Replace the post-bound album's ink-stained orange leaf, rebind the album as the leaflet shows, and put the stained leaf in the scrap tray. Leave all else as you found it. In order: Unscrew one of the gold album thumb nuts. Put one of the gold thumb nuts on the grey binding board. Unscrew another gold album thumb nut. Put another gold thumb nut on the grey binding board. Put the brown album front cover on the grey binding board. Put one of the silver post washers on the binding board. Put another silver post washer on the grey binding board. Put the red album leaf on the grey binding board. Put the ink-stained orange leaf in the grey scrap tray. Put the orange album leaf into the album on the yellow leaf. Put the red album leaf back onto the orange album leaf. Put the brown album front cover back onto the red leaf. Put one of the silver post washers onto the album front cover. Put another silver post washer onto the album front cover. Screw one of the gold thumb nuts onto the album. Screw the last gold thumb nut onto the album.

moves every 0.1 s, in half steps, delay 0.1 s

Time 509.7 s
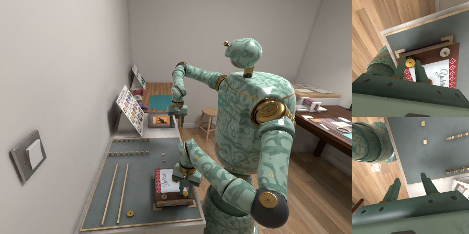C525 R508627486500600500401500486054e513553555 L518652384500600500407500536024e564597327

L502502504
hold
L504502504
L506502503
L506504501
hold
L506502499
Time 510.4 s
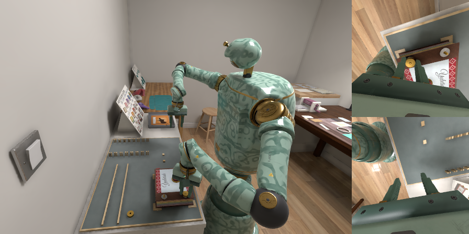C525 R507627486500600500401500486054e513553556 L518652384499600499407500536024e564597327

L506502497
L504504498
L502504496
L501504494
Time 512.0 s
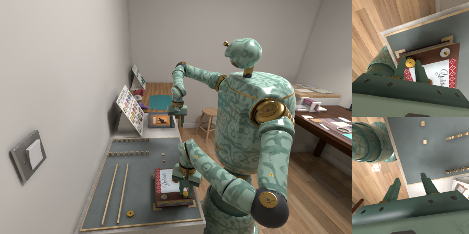C525 R508627486500600500401500486054e513553555 L518652384500600500407500536024e564597327

L506502499500498500500
hold
L504504500
hold
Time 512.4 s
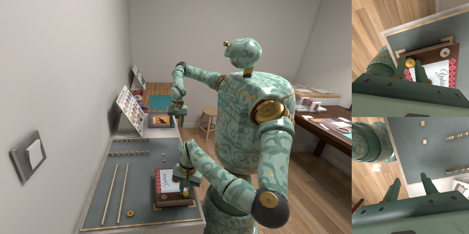C525 R507627486500600500401500486054e513553556 L518652384500600500406500535024e564597327

L504504502
L506504503
hold
L507502505
L509502507
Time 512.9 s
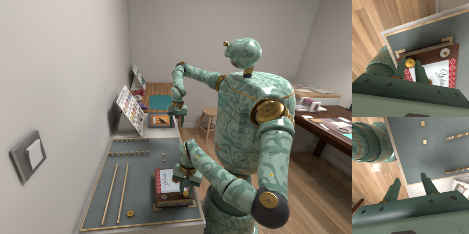C525 R507627486500600500401500486054e513553555 L518652384499600499406500535024e564597327

L511504507
hold
L506504501
L504502500
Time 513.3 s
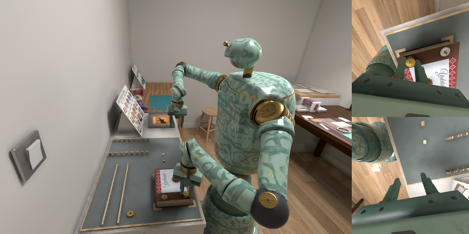C525 R507627486500600500401500486054e513553555 L518652384499600499406499535023e564597327

L502498498
L500496498
L500496498500500500500
L500500498
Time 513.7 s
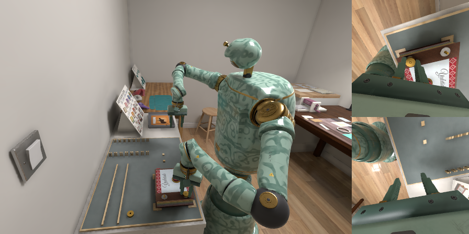C525 R507627486500600500401500486054e513553556 L518652384500600500406500535023e564597327

L500502498
L500504498
L500506498
hold
L502504500
hold
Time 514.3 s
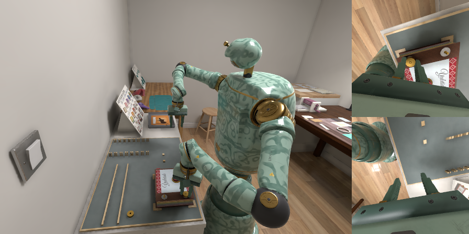C525 R508627486500600500401500486054e513553555 L518652384500600500406500535023e564597327

hold
L504502498
hold
L506504497
L507504495
L507502493
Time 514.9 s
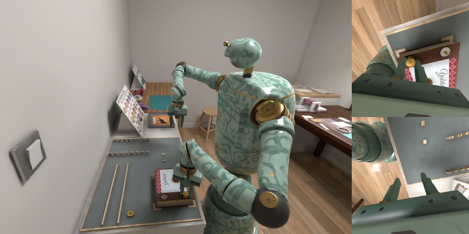C525 R507627486500600500401500486054e513553556 L518652384499600500406499535023e564597327

L507504493
L505504495
L504504498
L502504500
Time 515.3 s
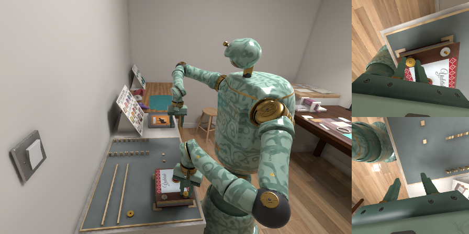C525 R507627486500600500401500486054e513553556 L518652384499600500406499535023e565597327

L500504500
L500504502
hold
L500504502
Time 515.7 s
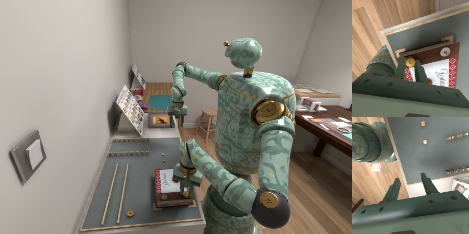C525 R508627486500600500401500486054e513553555 L518652384499600500406499535023e564597327

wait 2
L500502500
hold
L500502498
L500502496
L497504494
L497504492
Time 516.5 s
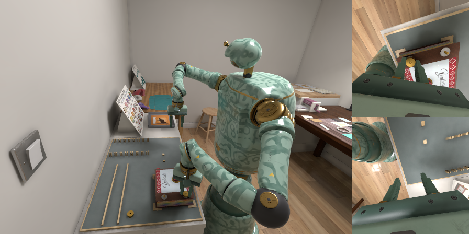C525 R508627486500600500401500486054e513553556 L518652384499600500406499535023e564597327

L497502490
L495502491498498500500
L497504494
L500504496
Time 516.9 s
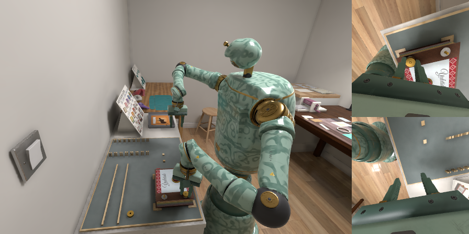C525 R508627486500600500401500486054e513553556 L518652384500600501406500535023e564597327

L500504498500500500500
L502502500
L502500502
L502498502
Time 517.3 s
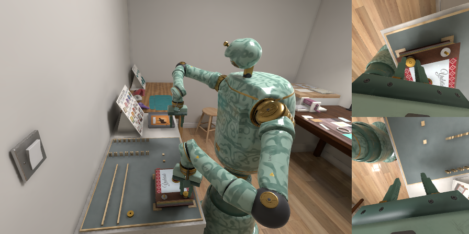C525 R508627486500600500401500486054e513553555 L518652384500600501406500535023e564597327

L502500502
hold
L502502502
hold
L502504502
L505504509
L507502509
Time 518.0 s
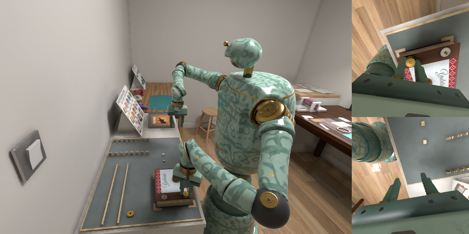C525 R508627486500600500401500486054e513553555 L518652384500600501406500534023e564597327

L507502505
L504502504
L504500502
L502496500
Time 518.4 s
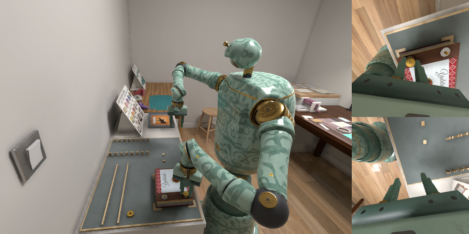C525 R507627486500600500401500486054e513553555 L518652384500600500406500535023e564597327

hold
L500498500
L500500500
L500502500
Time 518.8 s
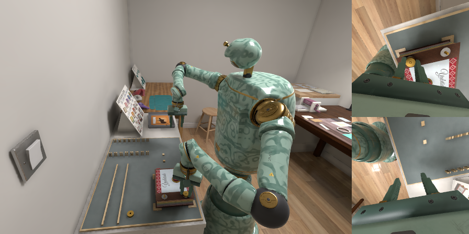C525 R508627486500600500401500486054e513553556 L518652384500600501406500535023e564597327

L500506500
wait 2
L502504500
L502502498
hold
L500504498
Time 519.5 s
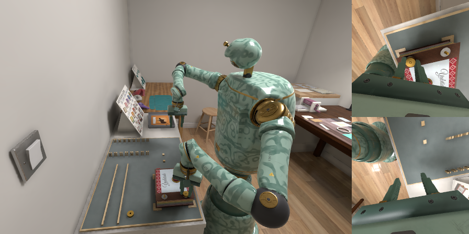C525 R507627486500600500401500486054e513553555 L518652384500600501406500535023e564597327

L500502496
L499502494
L497504492
L495504493
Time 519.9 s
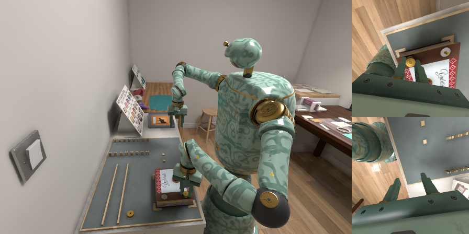C525 R508627486500600500401500486054e513553556 L518652384500600501406500535023e564597327

hold
L493502493
L493500495
L496498496
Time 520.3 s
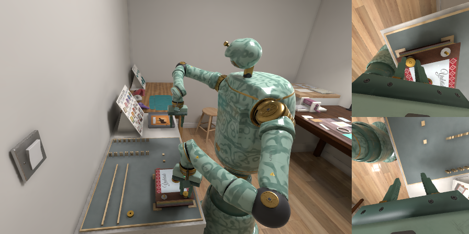C525 R508627486500600500401500486054e513553555 L518652384501600502406500535023e564596327

L498496498
L500496498
L500498498
L500502498
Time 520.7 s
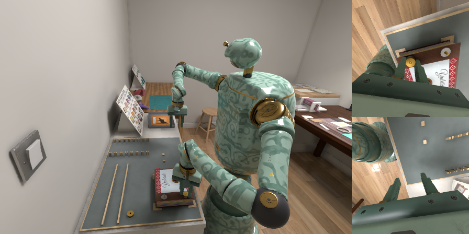C525 R507627486500600500401500486054e513553555 L518652384501600501406500535023e564596327

L500504498
L500506498
hold
hold
L502504500
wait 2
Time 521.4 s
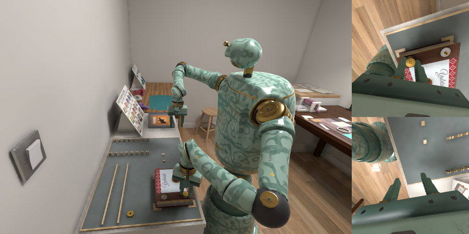C525 R508627486500600500401500486054e513553555 L518652384500600501406500535023e564596327

L502502500
L500502500
L498502500
L496504502
hold
L494502503
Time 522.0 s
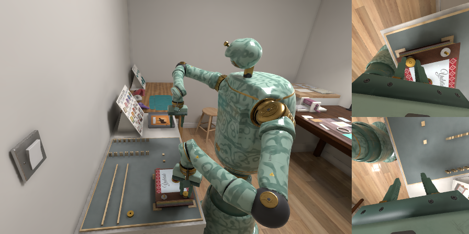C525 R508627486500600500401500486054e513553555 L518652384500600501406500535023e564597327

L493502505
hold
L496502504
L498502502
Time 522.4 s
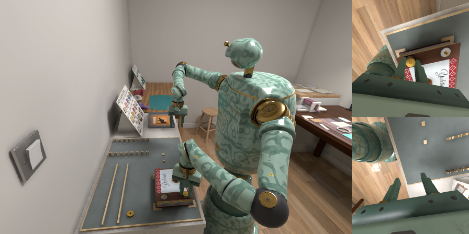C525 R508627486500600500401500486054e513553555 L518652384501600500406501535023e563597327

L502502502
L504502500500498502500
L506502499
hold
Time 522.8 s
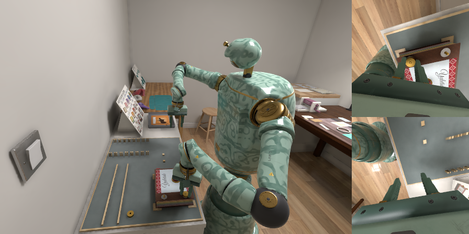C525 R507627486500600500401500486054e513553556 L518652384500600500406500534023e564596327

hold
L504504500
L502504500
hold
L504504502
hold
